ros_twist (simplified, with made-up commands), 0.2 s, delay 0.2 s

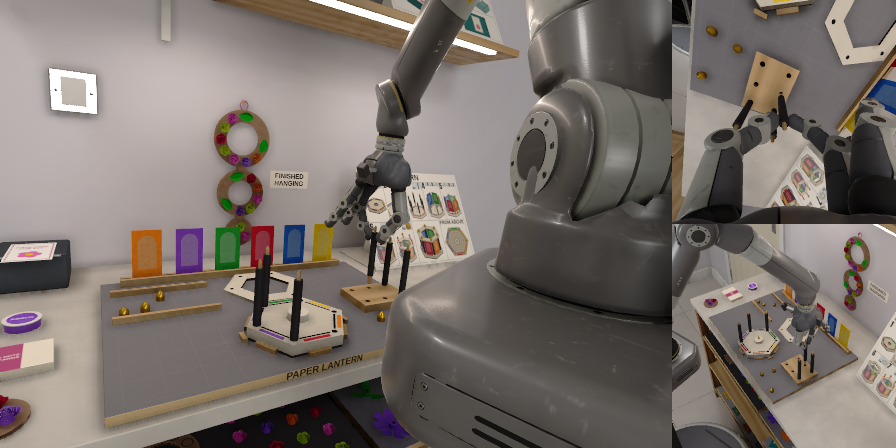R 461 -326 161, 5 0 -100, 100 -1 5, 9, tips 0 -18 175, 30 105 172, 0 15 177, -30 103 173. Base. Camera 38 386 351, 58 -78 -21, -78 -61 10

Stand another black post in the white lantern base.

twist: {linear: {x: -0.098, y: 0.190, z: 0.034}, angular: {x: 0.00, y: 0.00, z: 0.00}}
gripper: {position: 0.000}
thumb: {thumb_x: 0.000, thumb_y: 0.000, thumb_z: 0.000}
index: {index_x: 0.000, index_y: 0.000, index_z: 0.000}
middle: {middle_x: 0.000, middle_y: 0.000, middle_z: 0.000}
ring: {ring_x: 0.000, ring_y: -0.016, ring_z: 0.007}
cmd_vel: {linear: {x: 0.000, y: 0.000}, angular: {z: 0.00}}
